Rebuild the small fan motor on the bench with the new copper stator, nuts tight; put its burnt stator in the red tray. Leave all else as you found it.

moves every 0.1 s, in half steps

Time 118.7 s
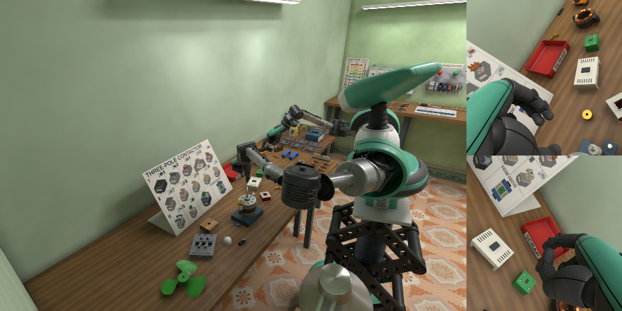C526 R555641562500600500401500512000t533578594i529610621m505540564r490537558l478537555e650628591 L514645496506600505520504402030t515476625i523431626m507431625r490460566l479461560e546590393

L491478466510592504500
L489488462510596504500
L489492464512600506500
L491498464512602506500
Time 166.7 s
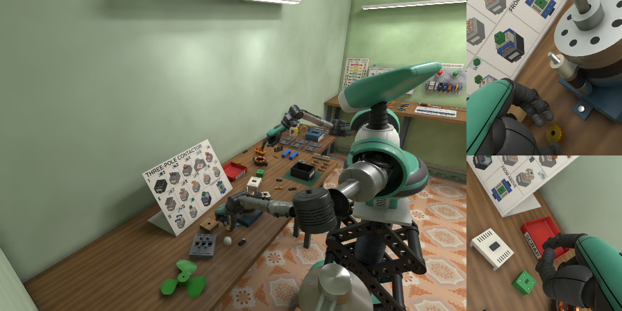C526 R555641562500600500401500512000t533578594i529610621m505540564r490537558l478537555e650628591 L494682460498600495551497414027t515474624i524432625m507432625r490459563l478460557e553600380

L506408504500494500500r500500502
L512398512502482500500l501500501
L523396521502466500500r500500501l501500501
L533412533502448498500r500501501
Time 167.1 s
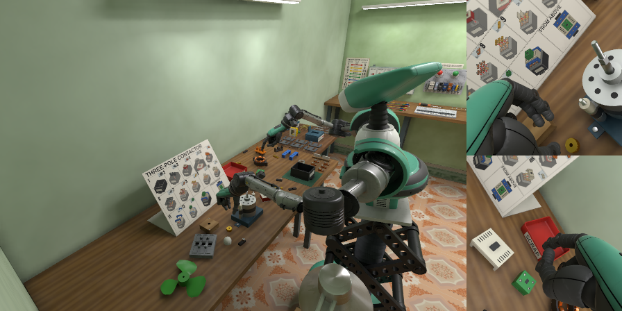C526 R555641561500600500401500512000t533578594i529610621m505540564r490537558l478537555e650628591 L498662464498600496565498424027t515474624i524432625m507432625r490459565l479460558e556596376

L541436543504432498500l500501501e490492512
L544460547506428498500r500501501
L540482545506432500500
L529492533504450500500
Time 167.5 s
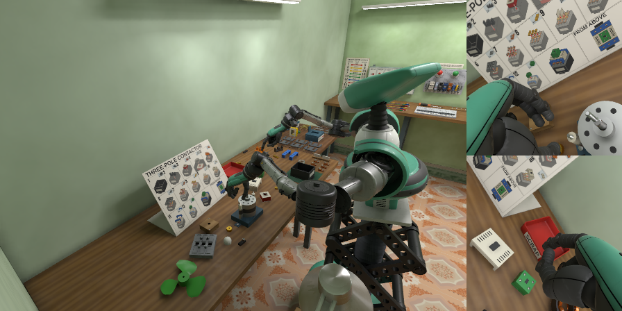C526 R555641562500600500401500512000t533578594i529610621m505540564r490537558l478537555e650628591 L506654473499600499593500463027t515474624i524432625m507432625r490460566l478461559e553594381

L517500517502474500500
hold
hold
hold
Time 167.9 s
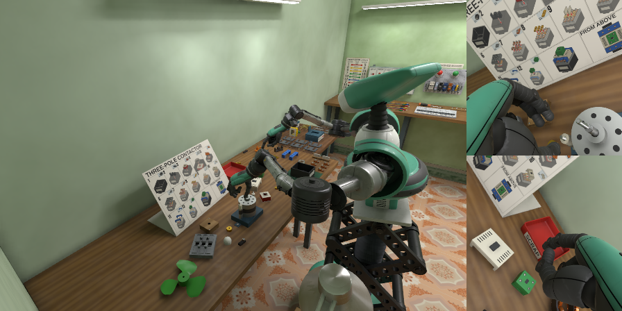C526 R555641561500600500401500512000t533578594i529610621m505540564r490537558l478537555e650628591 L507654474499600500595501469027t515474624i524432625m507432625r490460566l478461559e551594384

hold
L500522500500500498500t500499500i500502500m500502500
L500544500t500498500m500501500
L500550500t500494499i499504499m500503499r500499498l501500498
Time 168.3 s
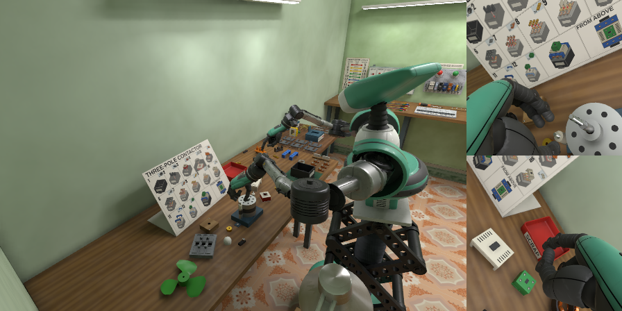C526 R555641562500600500401500512000t533578594i529610621m505540564r490537558l478537555e650628591 L507660474500600500595500469024t515473624i524434625m507433625r490460566l478461559e550595384

L498540500t500501500i500501500m499500500r500499500l501500501
L500532500t500497500i500502500m500502500r500500499l501500500
L502526500t500501501i500499501m500500501r500500501l500500501
L500516500t500498500i500501500m500501500
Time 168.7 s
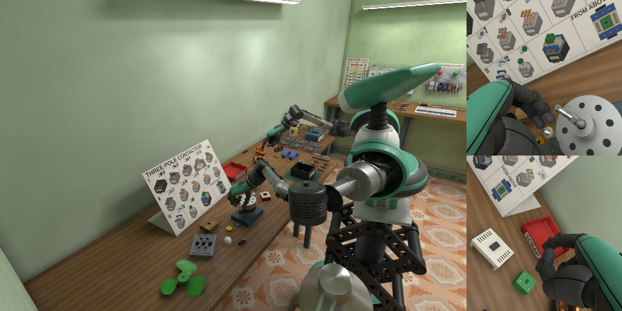C526 R555641562500600500401500512000t533578594i529610621m505540564r490537558l478537555e650628591 L507666474500600500595500469021t515471624i523435626m506435625r490460566l479461559e549597385

Lt500501500i500499500r500500501
Lt500501500
hold
Lt500498500i500503500m500502500
Lt500496500i500505500m500504500
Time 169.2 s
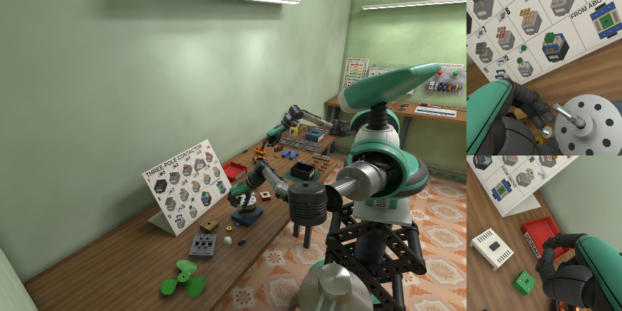C526 R555641562500600500401500512000t533578594i529610621m505540564r490537558l478537555e650628591 L507667474500600500595500469021t515471624i524435626m506436625r490460566l479461559e549598385

Li500505500m500504500
Lt500496500i500506500m500504500
Lt500497500i500506500m500504500
Lt500497500i500506500m500504500
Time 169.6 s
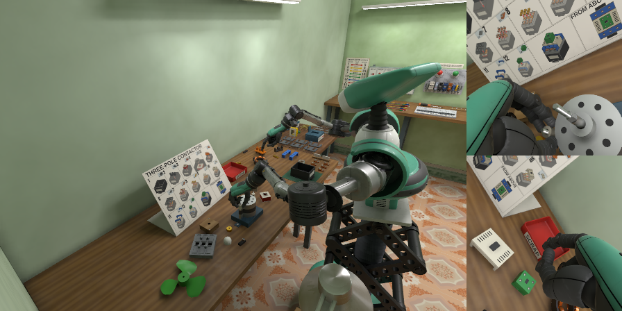C526 R555641562500600500401500512000t533578594i529610621m505540564r490537558l478537555e650628591 L507667474500600500595500469009t515466624i524443626m506441625r490460566l479461559e549598385

Lt500496500i500506499m500505500
Lt500501500i500501499m500505500
Lt501496499i499503499m500501499
Lt501491497i499504498m500501498r500500497l500499498
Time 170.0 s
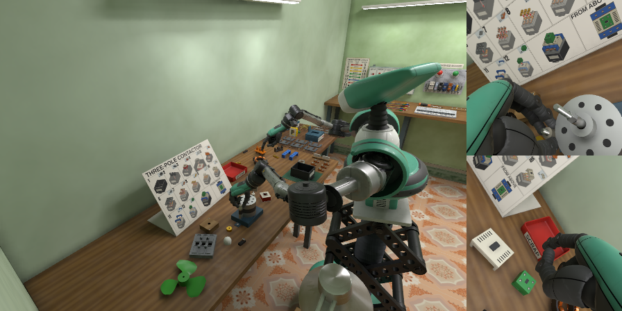C526 R555641562500600500401500512000t533578594i529610621m505540564r490537558l478537555e650628591 L507667474500600500595500469008t515467625i524445626m506443625r490460566l479461559e549598385

Lt501492498i499504499l501500497
Lm500502499r500500497l501500497
Lm500503499r500500497l501499498
Lr500500497l500500498
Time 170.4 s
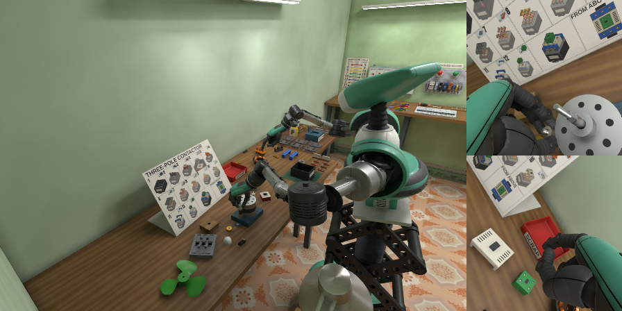C526 R555641562500600500401500512000t533578594i529610621m505540564r490537558l478537555e650628591 L507667474500600500595500469007t515465624i524445626m506443625r490460562l479460556e549598385

Li499505499r500500497l500500498
L500496498l500499498
L500476498t501493498r500499498
L500454500l500499499e504482498
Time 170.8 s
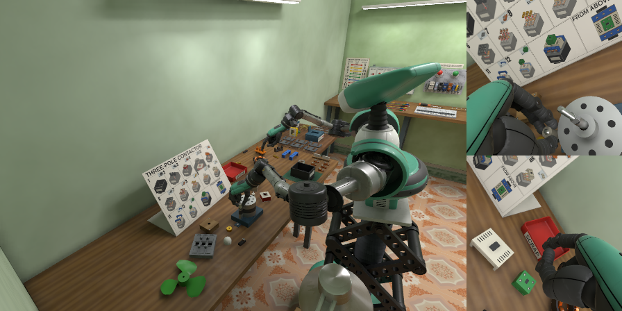C526 R555641562500600500401500512000t533578594i529610621m505540564r490537558l478537555e650628591 L507665474500600500595500469007t515466624i524445626m506443625r490459560l479459554e550597385

L500438502500504500500t501494498i499504498e506476494
L492434506500512500500
L471462519500544498500
L445486536500576498500
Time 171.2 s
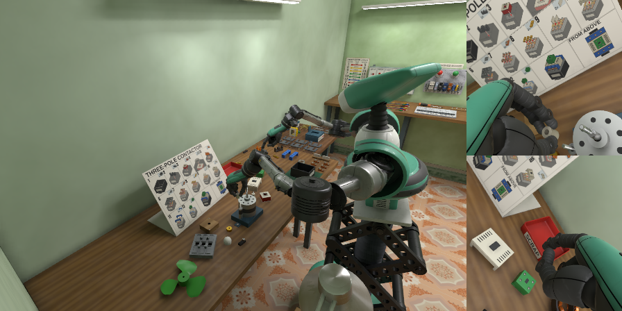C526 R555641562500600500401500512000t533578594i529610621m505540564r490537558l478537555e650628591 L503654477501600500587499450007t515466624i524446626m506443625r490459559l478459553e551594384

L437510540500586500500
L439518538502580502500t501492498r500499499
L443536536502576502500t501491498i499505499m500503499l500500499
L445558536502576502500r500499498l500499498
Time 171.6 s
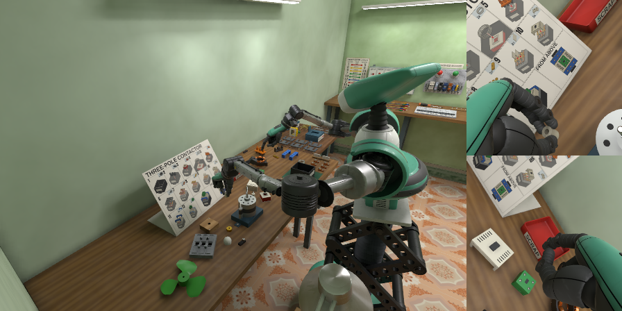C526 R555641562500600500401500512000t533578594i529610621m505540564r490537558l478537555e650628591 L491659484501600499545498411006t515465624i524445626m506443625r490458558l478459553e546596391

L451576534502568502500i498506498
L467578523502546500500m500504498r499499498
L484566511502522500500
L496536502
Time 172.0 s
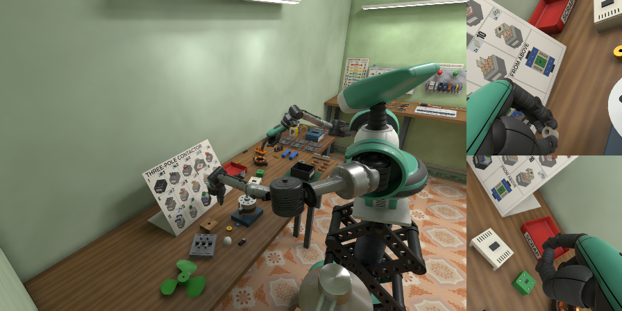C526 R555641562500600500401500512000t533578594i529610621m505540564r490537558l478537555e650628591 L485674488501600499518499402006t515465624i524446626m507443625r490457556l478458551e541606404

hold
hold
hold
L500520500500502500500
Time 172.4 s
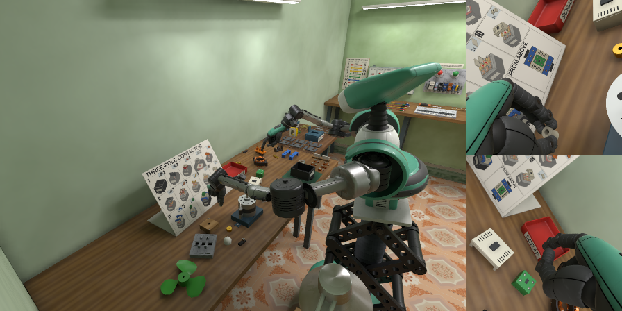C526 R555641562500600500401500512000t533578594i529610621m505540564r490537558l478537555e650628591 L485674488501600500519500402006t515465624i524446626m507443625r490457556l478458551e541607404

L500538500
L500550500
L500548500
L500540500
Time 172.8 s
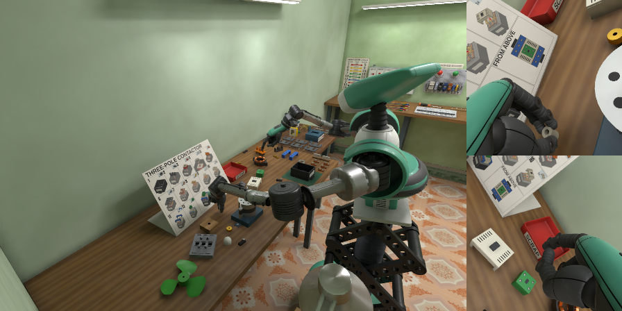C526 R555641562500600500401500512000t533578594i529610621m505540564r490537558l478537555e650628591 L485683488501600500518499402006t515465624i524446626m507443625r490457556l478458551e541611406

L500530500
L500514502
hold
L500502500
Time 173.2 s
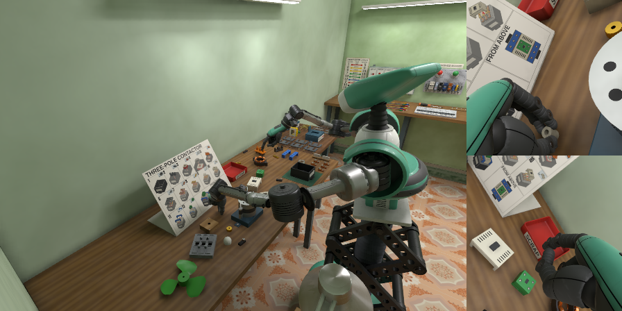C526 R555641562500600500401500512000t533578594i529610621m505540564r490537558l478537555e650628591 L485687488501600500518500402006t515465624i524446626m507443625r490457556l478458551e541613407

hold
Lt502493498i499503499m499502499
Lt501498500i500501500m500501500
L500500498t500501500i500499500m500499500
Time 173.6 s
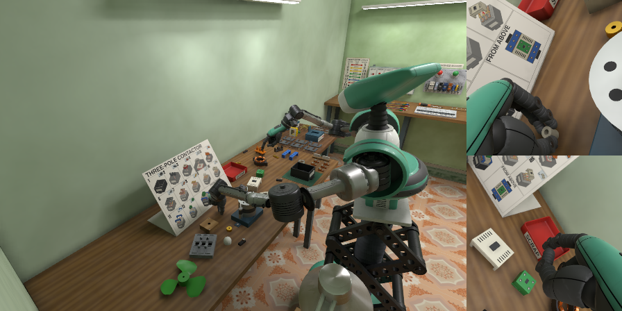C526 R555641562500600500401500512000t533578594i529610621m505540564r490537558l478537555e650628591 L485687489501600500518500402007t515466624i524445626m506443625r490457556l478458551e541613407

Lt500501500i500499500m501499500
Lt500502500i500498500m500498500
Lt500502500i500498500m500497500
Lt500506500i500493500m500494500r500501501l500501501
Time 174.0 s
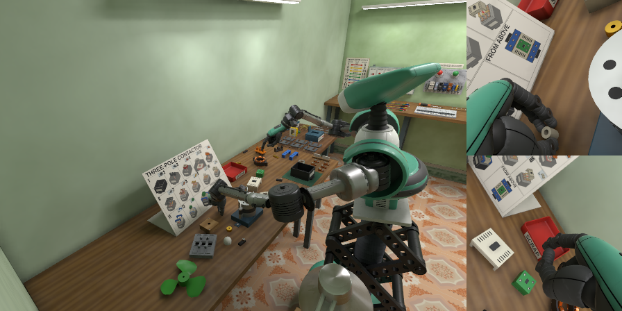C526 R555641562500600500401500512000t533578594i529610621m505540564r490537558l478537555e650628591 L485687488501600500518499402012t515468625i524443626m507440625r490457556l478458551e541613407

Li500491499m500494500r500500503l500500503
Lt500503499r500501504l500501504
Lr500502507l501503504
Lt500499500i500499500l501502505
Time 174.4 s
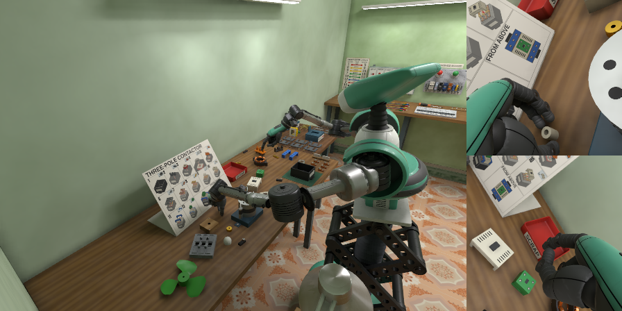C526 R555641562500600500401500512000t533578594i529610621m505540564r490537558l478537555e650628591 L485687488501600500518499402023t515472624i524434625m507435625r490459562l478461556e541613407

Lr500501505
L502492500r500500502
L502468500r500500502l501500502
L502436500500502500500
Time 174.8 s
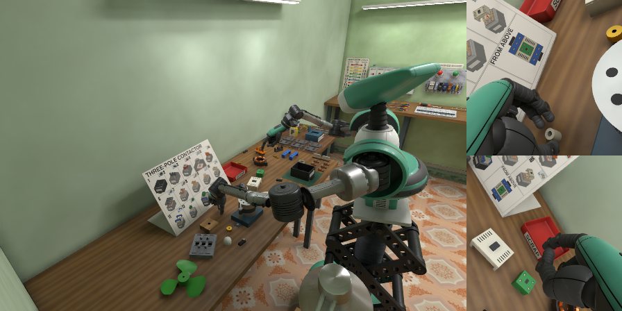C526 R555641562500600500401500512000t533578594i529610621m505540564r490537558l478537555e650628591 L485683488501600500518500402022t515472624i524435625m507435625r490460566l479461559e541612406

L508406502500512500500e500460488
L520392501500528500500e498458494
L536390505500556500500e496466506
L550400506500578500500e491476524
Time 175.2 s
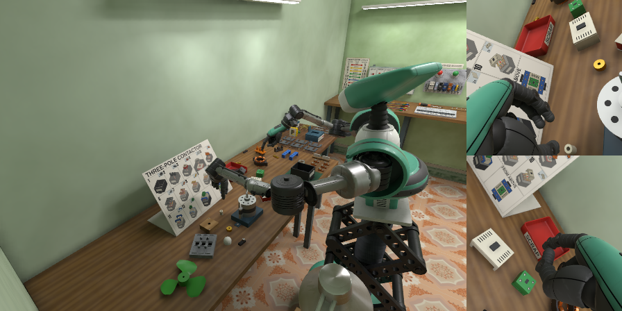C526 R555641561500600500401500512000t533578594i529610621m505540564r490537558l478537555e650628591 L490661489500600500490500400022t515472624i524435625m507435625r490460566l479461560e541604404

L558420508500592500500e487484542
L562436510500598500500e486486559
L564452510498600498500e488486568
L564458508498600500500e490486568
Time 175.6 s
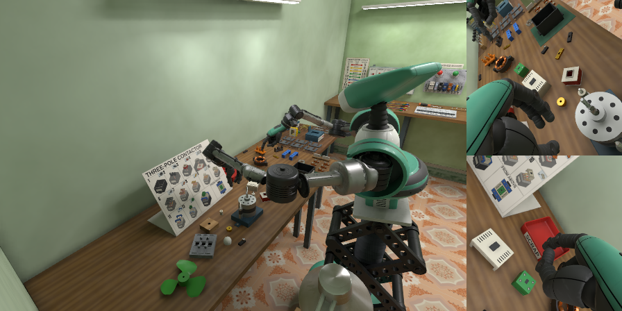C526 R555641562500600500401500512000t533578594i529610621m505540564r490537558l478537555e650628591 L502648491500600500429499429022t515472624i524435625m507435625r490460566l479461560e538601414

L562462508500600500500e492486570
L562470508500600498500e496486568
L562506510498598498500e500498564
L560542510498596500500e502512556
